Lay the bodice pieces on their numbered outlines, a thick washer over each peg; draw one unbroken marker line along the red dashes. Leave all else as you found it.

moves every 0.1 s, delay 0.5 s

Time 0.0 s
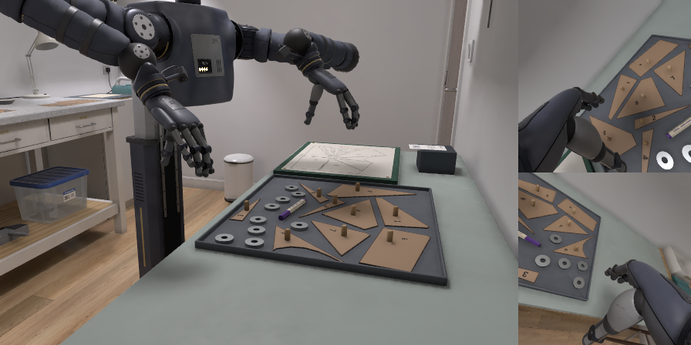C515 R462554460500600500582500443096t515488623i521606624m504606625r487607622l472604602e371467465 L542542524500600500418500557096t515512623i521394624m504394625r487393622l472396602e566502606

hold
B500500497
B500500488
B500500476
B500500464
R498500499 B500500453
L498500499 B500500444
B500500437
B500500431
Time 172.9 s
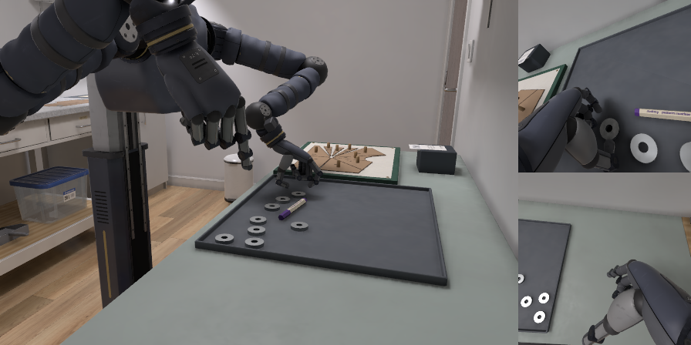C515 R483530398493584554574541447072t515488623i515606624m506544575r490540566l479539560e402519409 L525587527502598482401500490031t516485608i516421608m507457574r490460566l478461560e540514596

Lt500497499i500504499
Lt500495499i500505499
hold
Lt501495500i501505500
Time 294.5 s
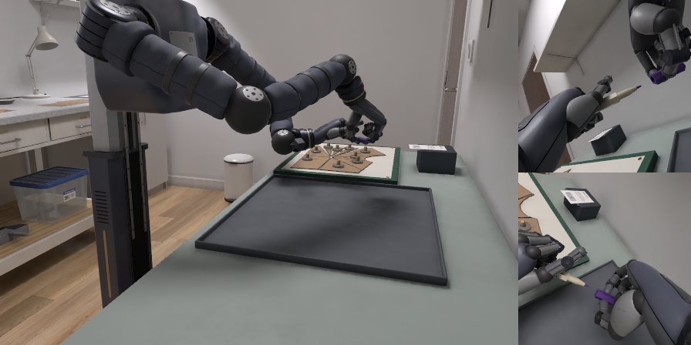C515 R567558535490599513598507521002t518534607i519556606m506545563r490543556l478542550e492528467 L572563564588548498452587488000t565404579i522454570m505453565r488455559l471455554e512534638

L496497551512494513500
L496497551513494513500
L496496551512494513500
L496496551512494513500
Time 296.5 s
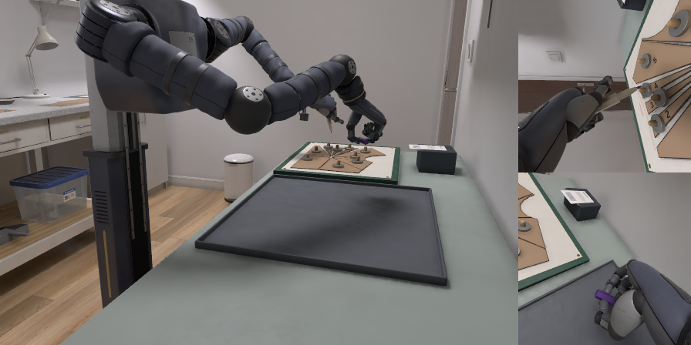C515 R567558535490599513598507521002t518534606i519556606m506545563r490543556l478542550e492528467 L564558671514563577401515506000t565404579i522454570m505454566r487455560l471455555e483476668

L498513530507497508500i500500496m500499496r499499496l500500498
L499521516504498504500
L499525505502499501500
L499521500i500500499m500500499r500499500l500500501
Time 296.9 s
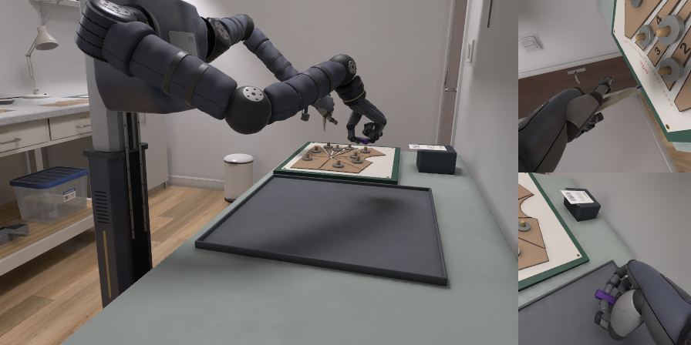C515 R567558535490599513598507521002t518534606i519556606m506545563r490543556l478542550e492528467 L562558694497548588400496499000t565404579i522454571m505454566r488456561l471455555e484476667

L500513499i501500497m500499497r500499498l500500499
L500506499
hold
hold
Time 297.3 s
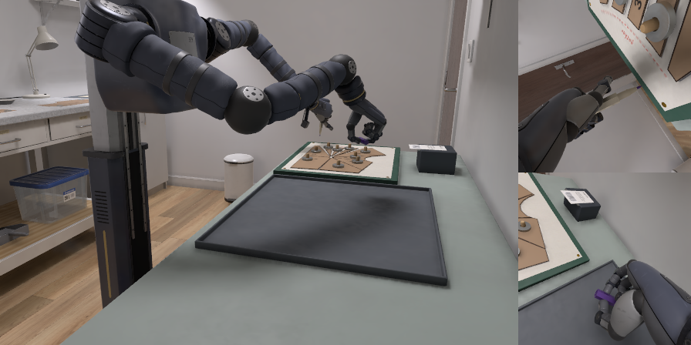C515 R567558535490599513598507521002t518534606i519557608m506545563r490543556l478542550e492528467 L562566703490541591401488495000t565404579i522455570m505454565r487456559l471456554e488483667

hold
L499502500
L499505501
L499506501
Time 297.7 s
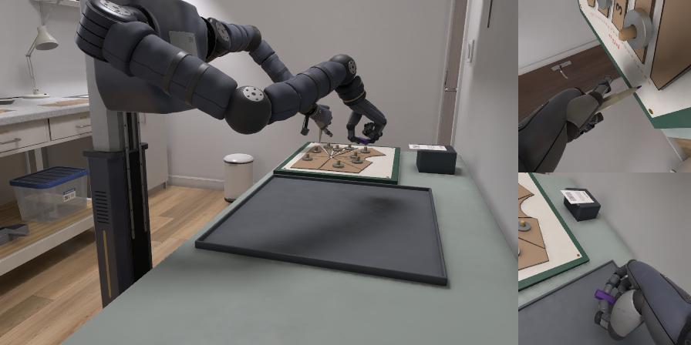C515 R567558535490599513598507521002t518534606i519557608m506545563r490543556l478542550e492528467 L562570703490541591401489495000t565404579i523455569m505454565r487456559l471456554e490485667

L498505500
L499504500
L500503500
L503502499
L506502497
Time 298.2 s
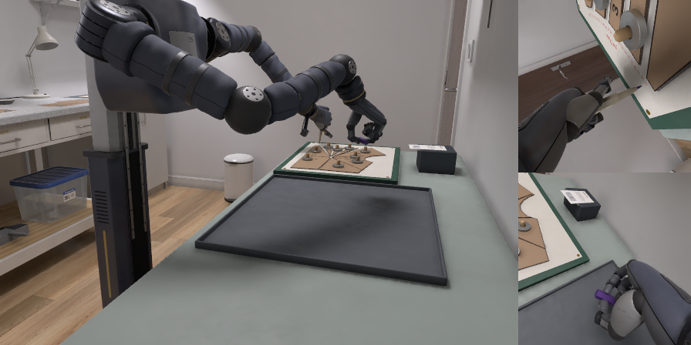C515 R567558535490599513598507521002t518534606i519557608m506545563r490543556l478542550e492528467 L561572703491541591401489495000t565404579i523455569m505454565r487456559l471456554e490486666

L510502495i500500499m500500499r500499500l500500501
L513501494
L515501493
L515501493
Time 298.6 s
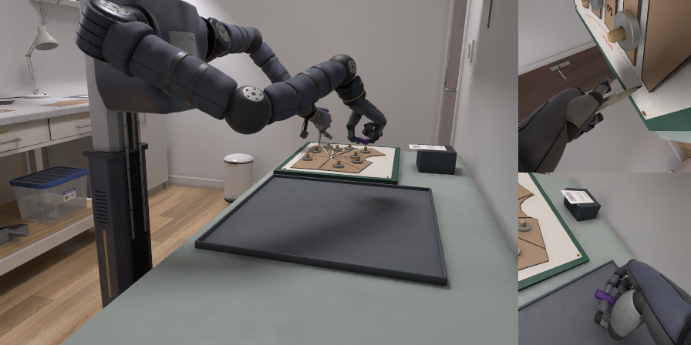C515 R567558534490599513598507521002t518534606i519557608m506545563r490543556l478542550e492528467 L561573703490541591401489495000t565404579i523455569m505454565r487456559l471456554e491487666

L515501493i500499496m500498496r500499496l500499498
L515501493
L515501493r500499497
L515501494
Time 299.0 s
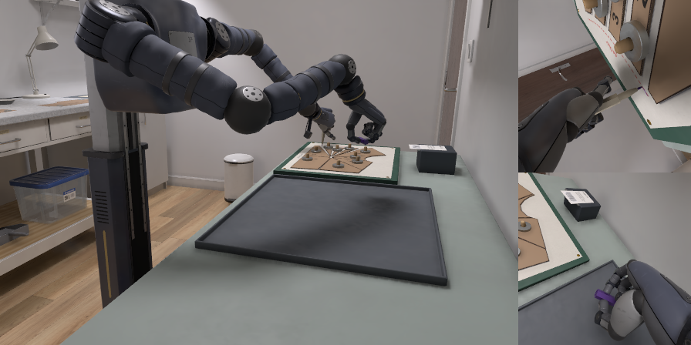C515 R567558535490599513598507521002t518534606i519557608m506545563r490543556l478542550e492528467 L566573701490542590401488495000t565404579i522455570m505455565r487455560l471456555e492490666

L515501494
L515501494
L515501494
L516501494
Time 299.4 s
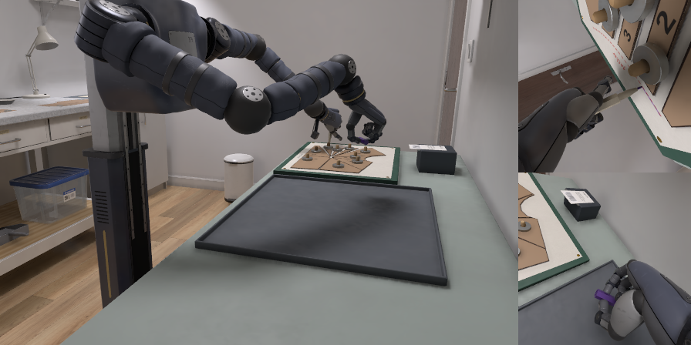C515 R567558535490599513598507521002t518534606i519557608m506545563r490543556l478542550e492528467 L572573698490542590401488495000t565404579i522455569m505454564r488455559l471455554e495494665

L516501494
L515501495
L515501495
L516501495
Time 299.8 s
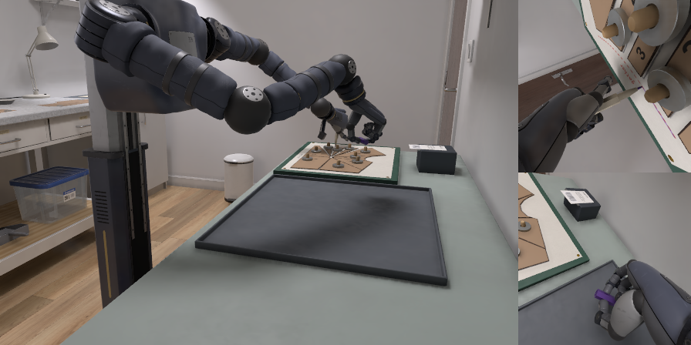C515 R567558534490599513598507521002t518534606i519557608m506545563r490543556l478542550e492528467 L579573696490542590401488495000t565404579i522455569m505454564r488455559l471455553e498498663

L516501496
L516501496
L516501497
L516501497
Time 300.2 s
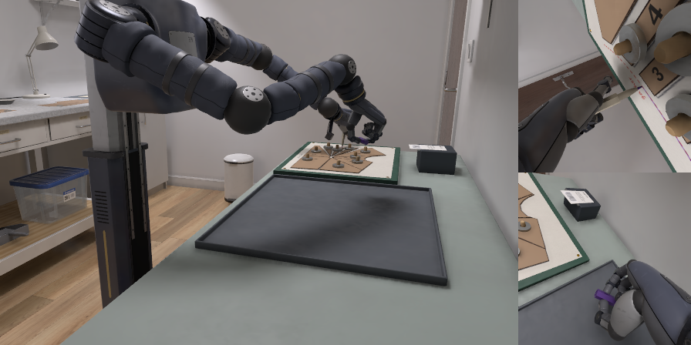C515 R567558534490599513598507521002t518534606i519557608m506545563r490543556l478542550e492528467 L585573694490542590401488495000t565404579i522455569m505454564r488455559l471455553e501503661

L516501497m500499497
L515501498r500499498l500500499
L515500498
L516501499i500500497
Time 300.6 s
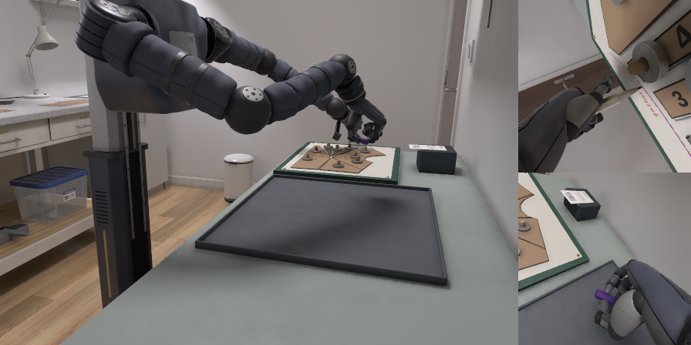C515 R567558534490599513598507521002t518534606i519557608m506545563r490543556l478542550e492528467 L592573692490542590401488495000t565404579i522455569m505454564r488455558l471455553e504507658

L517501499
L516501500e513505488
L516501500
L516501501i500499496
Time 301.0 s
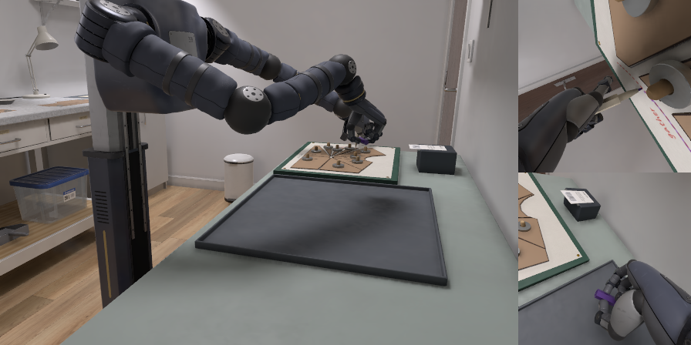C515 R567558534490599513598507521002t518534606i519557608m506545563r490543556l478542550e492528467 L598573691490542590401488495000t566405579i522455569m505454564r488455558l471455552e509511654

L516501501
L516501501
L515501501
L513501501
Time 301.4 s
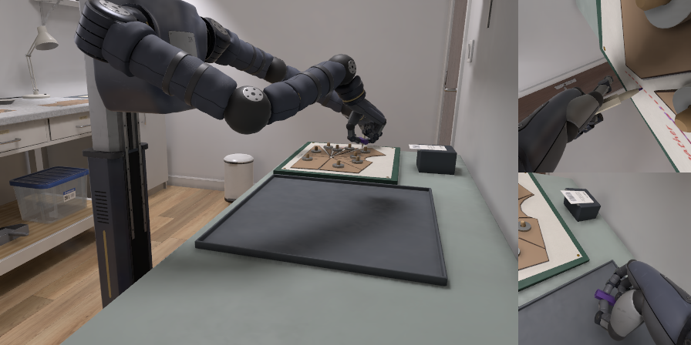C515 R567558535490599513598507521002t518534606i519557608m506545563r490543556l478542550e492528467 L605573691490542590401488495000t566405579i522455569m505454564r488455558l471455553e514514648

L510501500
L507500500
L504496501
L501490501
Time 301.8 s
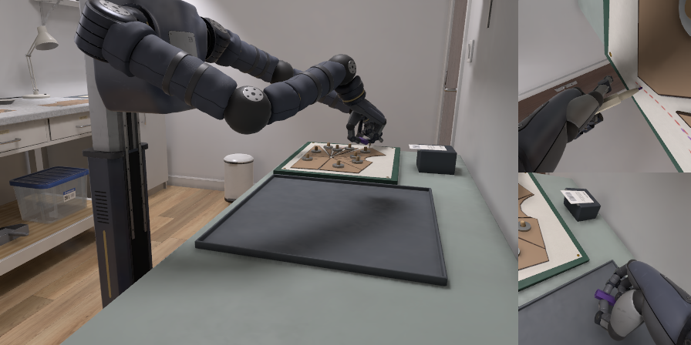C515 R567558534490599513598507521002t518534606i519557608m506545563r490543556l478542550e492528467 L612573692490542590401488495000t566405579i522455569m505454564r488455558l471455553e520517641

L499481501
L499475500i500500497
L499478500
L500485500
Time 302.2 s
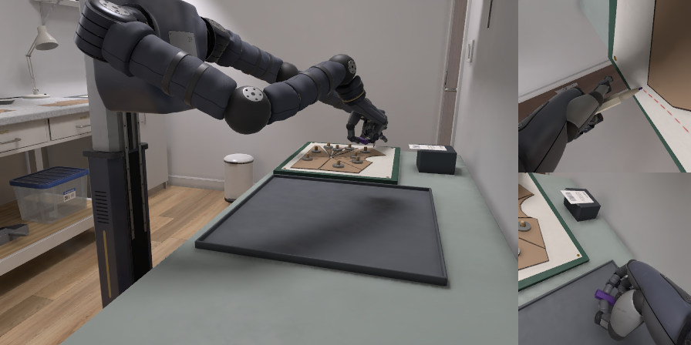C515 R567558535490599513598507521002t518534606i519557608m506545563r490543556l478542550e492528467 L615573692491542590401488495000t566405579i522455569m505454564r488455558l471455553e522518638

L500493500
hold
hold
L495500500
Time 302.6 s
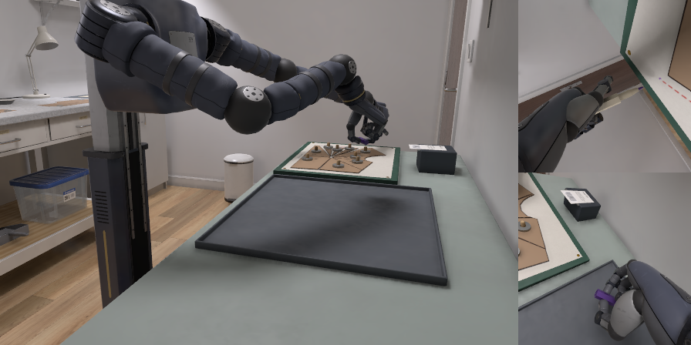C515 R567558534490599513598507521002t518534606i519557608m506545563r490543556l478542550e492528467 L615564692491541591401489495000t566405579i522455569m505454564r488455558l471455553e520514642

Rt502509496i502492496 L489500501
L478499502
L468498503
L462498504i500500499m500500499r500499500l500500501
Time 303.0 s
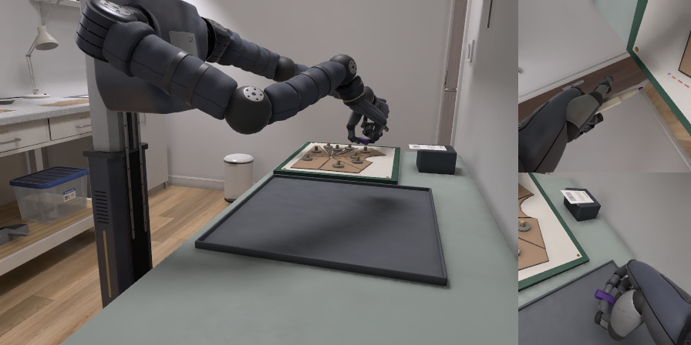C515 R567558535490599513598507521002t518534606i519557608m506545563r490543556l478542550e492528467 L615562692490541591401489495000t566405579i522455569m505454564r488455558l471455553e520513643

L460498504
L460499504
L460499504
L462499504i500499495m500499496r500500496l500499498
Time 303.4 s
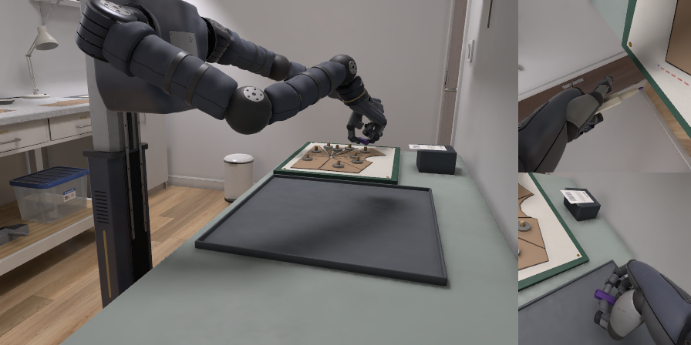C515 R568559535490599513598507521002t519534606i520557608m506545563r490543556l478542550e492528467 L606562693491541591401489495000t566405579i522455569m505454564r488455558l471455553e512509652

L466499503
L475499502
L484499502
L493500501i501500497
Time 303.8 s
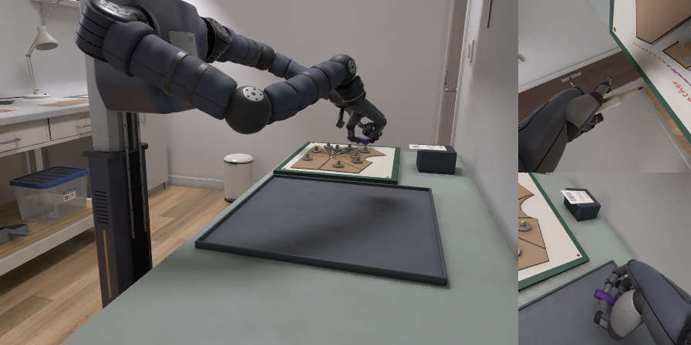C515 R567558535490599513598507521002t519534606i520557608m506545563r490543556l478542550e492528467 L589561695491541591401489495000t566405579i522455570m505454565r488455559l471455554e500499662

L498500500499500500500r500499498
hold
hold
L495501502
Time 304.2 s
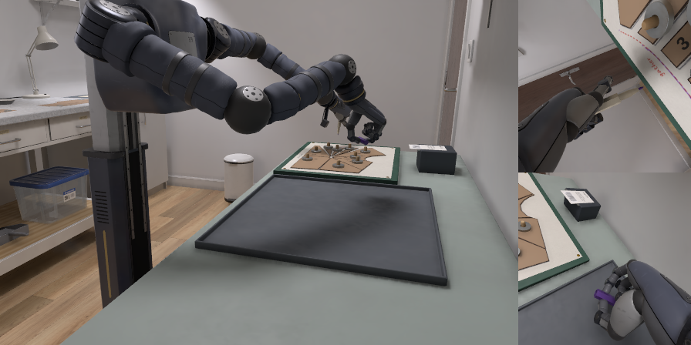C515 R567558535490599513598507521002t519534606i520557608m506545563r490543556l478542550e492528467 L578561696491541591401489495000t566405579i522455569m505454564r488455558l471455553e494491665

L488503506
L478506510
L470508513
L470509514
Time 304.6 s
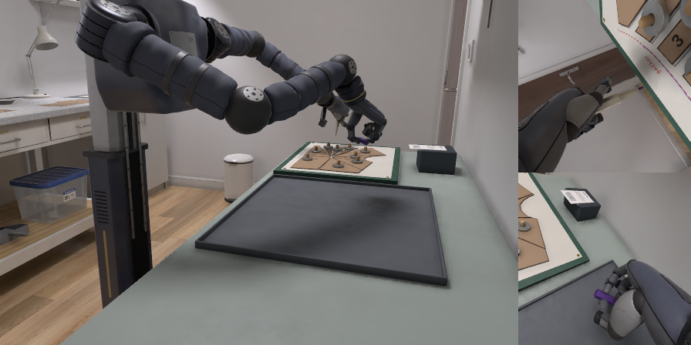C515 R567558535490599513598507521002t519534606i520557608m506545563r490543556l478542550e492528467 L577561696491542590401489495000t566405579i523456569m505454564r488455558l471455553e493490665

L475509512
L485512506
L494514503
L498513500
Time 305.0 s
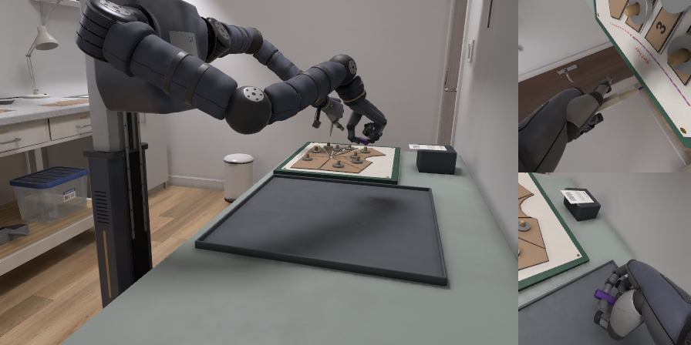C515 R567558535490599513598507521002t519534606i520557608m506545563r490543556l478542550e492528467 L569564700491542590401489495000t566405579i523456569m505454564r488455558l471455553e490485667

L500508500
L500504499
hold
hold
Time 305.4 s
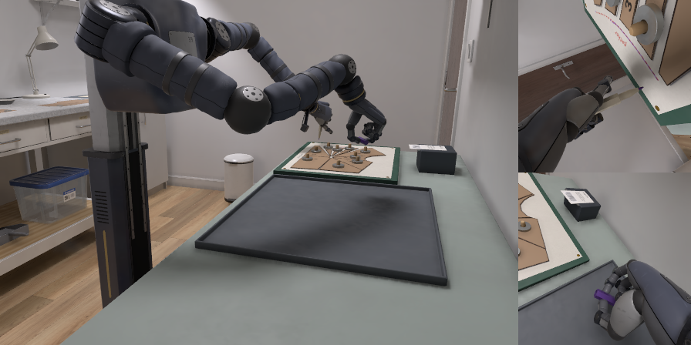C515 R567558535490599513598507521002t519534606i520557608m506545563r490543556l478542550e492528467 L561569703491542590401489495000t566405579i523456569m505454564r488455558l471455553e489484667

hold
L500503500
L500507499
L503505498
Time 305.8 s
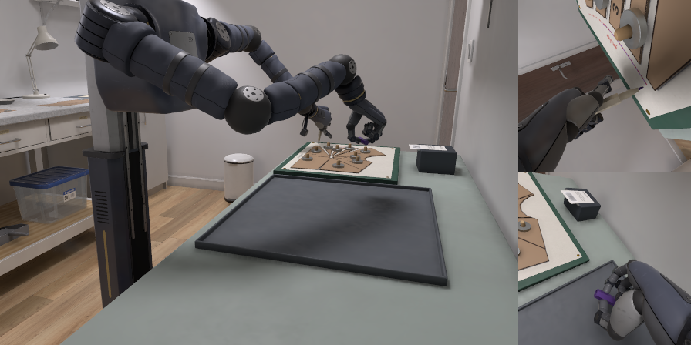C515 R567558535490599513598507521002t519534606i520557608m506545563r490543556l478542550e492528467 L561571703491542590401489495000t566405579i523456569m505454564r488455558l471455553e490486667

L506501498
L509501496i500499499m500499500r500499500l500500501
L512501495
L513501494
L513501494
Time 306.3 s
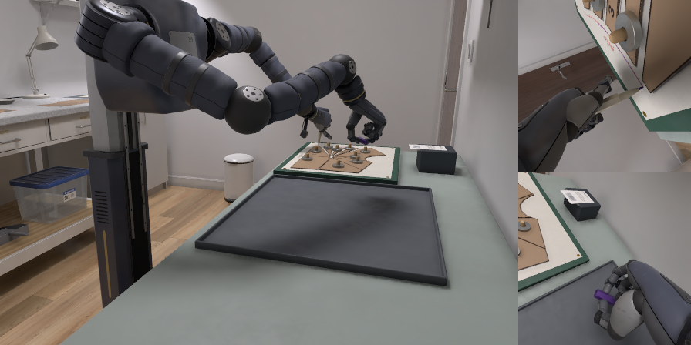C515 R567558535490599513598507521002t519534606i520557608m506545563r490543556l478542550e492528467 L562573703491542590401489495000t566405579i523456569m505454564r488455558l471455553e491487666

L513501494
L513501494i500500495m500500495r500500496l500500498
L513501494
L513501494
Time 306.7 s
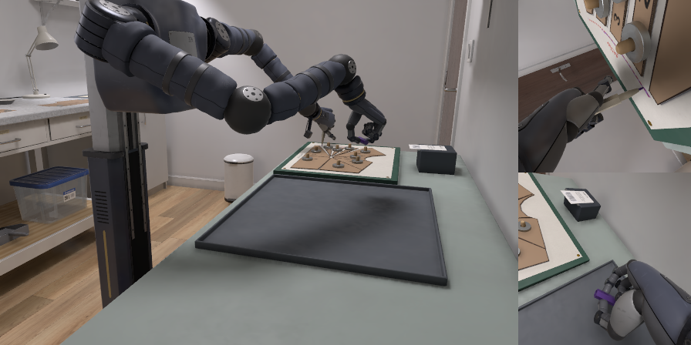C515 R567558535490599513598507521002t519534606i520557608m506545563r490543556l478542550e492528467 L566573701491542590401489495000t566405579i523455570m505454565r488455559l471455554e492490666

L513501495501500500500r500499497
L513501495
L513501495
L514501494
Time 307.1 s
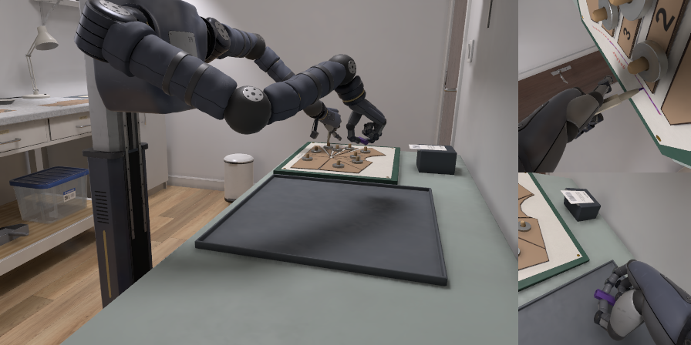C515 R567558535490599513598507521002t519534606i520557608m506545563r490543556l478542550e492528467 L572573699491542590401489495000t566405579i522456569m505454564r488455558l471455553e494493665

L514501495
L513501495
L513501496
L514501496
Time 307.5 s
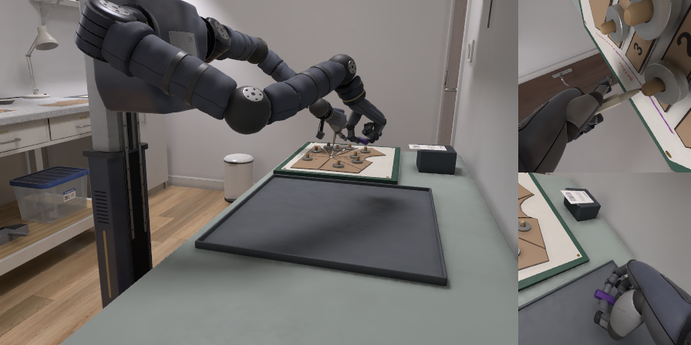C515 R567558534490599513598507521002t519534606i520557608m506545563r490543556l478542550e492528467 L577573696491542590401488496000t566405579i522456569m505455564r488455558l471455553e497497664

L513501496
L513501496e508506494
L513501497e511505493
L513501497e510507493
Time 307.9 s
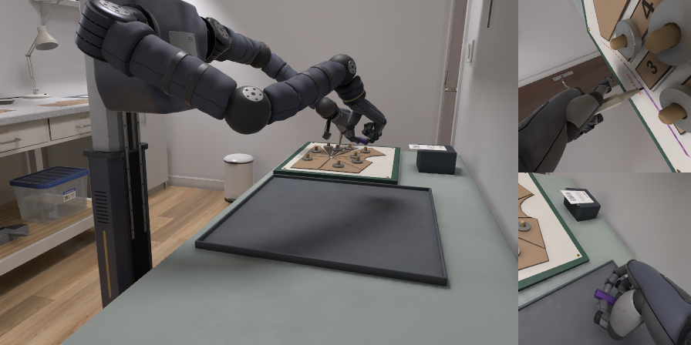C515 R567558534490599513598507521002t519534606i520557608m506545563r490543556l478542550e492528467 L583573694491542590401488496000t566405579i522456568m505455564r488455558l471455553e500501662

L512501498
L511501498
Rt502509496i500492495 L510501498
L510501498
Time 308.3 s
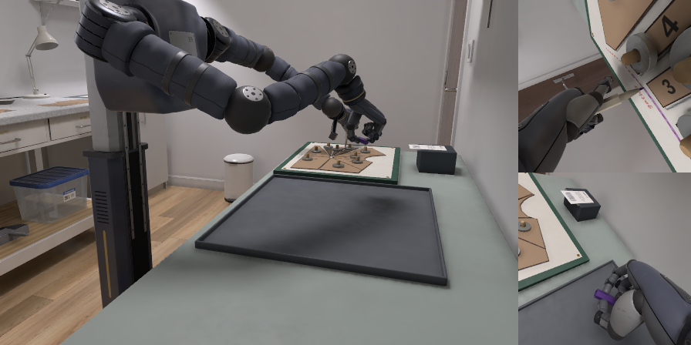C515 R567558535490599513598507521002t519534606i520557608m506545563r490543556l478542550e492528467 L588573693491542590401488495000t566405579i522456568m505455564r488455558l471455553e503504659

L510501499
L510501499
L510501499
L510501500
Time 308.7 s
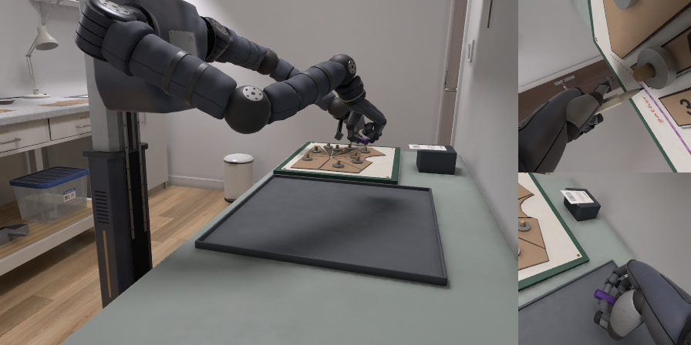C515 R567558534490599513598507521002t519534606i519556607m506545563r490543556l478542550e492528467 L593573692491542590401488495000t566405579i522456568m505455564r488455558l471455553e506506657

L509501500
L508501500
L508501500
L508501500
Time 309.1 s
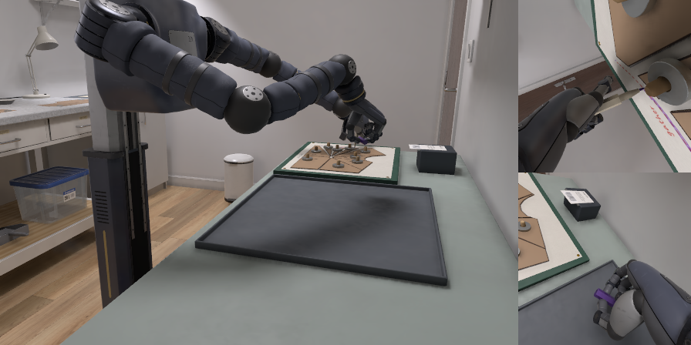C515 R567558534490599513598507521002t520534607i519556607m506545563r490543556l478542550e492528467 L597573691491542590401488496000t566405579i522456568m505455564r488455558l471455553e509509654

L508501500
L508501500
L508501500
L508501501
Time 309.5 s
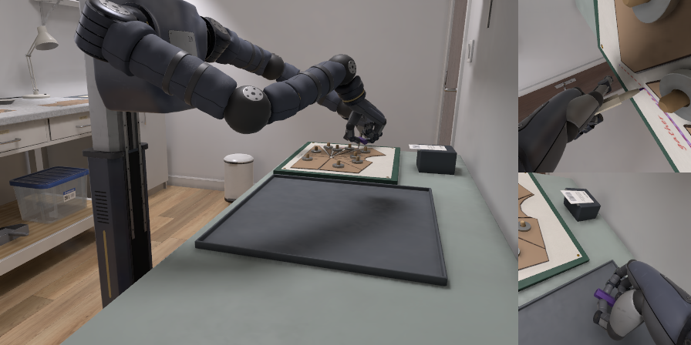C515 R567558534490599513598507521002t520534607i519556607m506545563r490543556l478542550e492528467 L601573691491542590401488496000t566405579i522456568m505455564r488455558l471455553e511511652

L507501501
Ri501493497 L507501500
L507501501
L507501501
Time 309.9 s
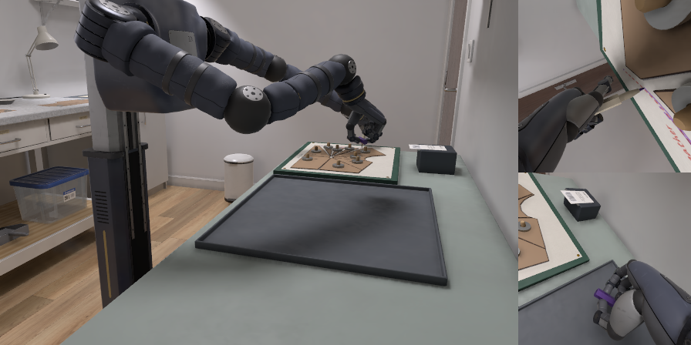C515 R567558534490599513598507521002t520534607i519556607m506545563r490543556l478542550e492528467 L604573691491542590401488496000t566405579i522456568m505455564r488455558l471455553e513512650

L506501501
L506501501
L506501500
L506501501
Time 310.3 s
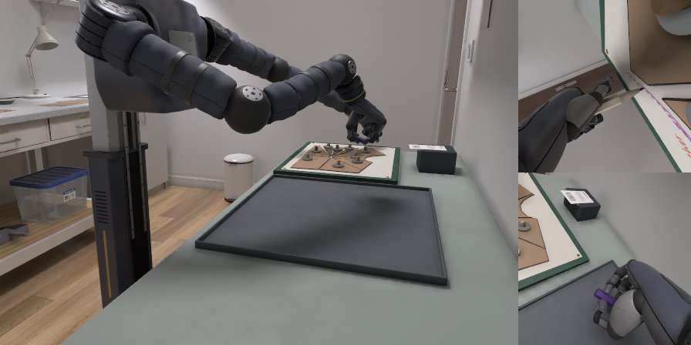C515 R567558534490599513598507521002t520534607i519556607m506545563r490543556l478542550e492528467 L607573691491542590401488496000t566405579i522456568m505455564r488455558l471455553e515514647

L506501501
L506501501
L505501501
L505501501
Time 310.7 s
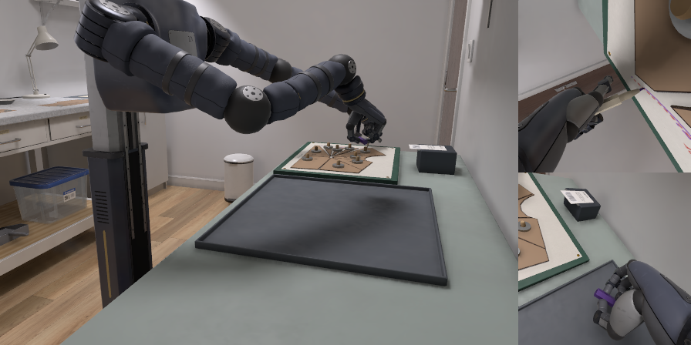C515 R567558534490599513598507521002t520534607i519556607m506545563r490543556l478542550e492528467 L610573691491542590401488496000t566405579i522456568m505455564r488455558l471455553e518515644

L506501500
L506501500
L505502501
Rt500509495 L504501501
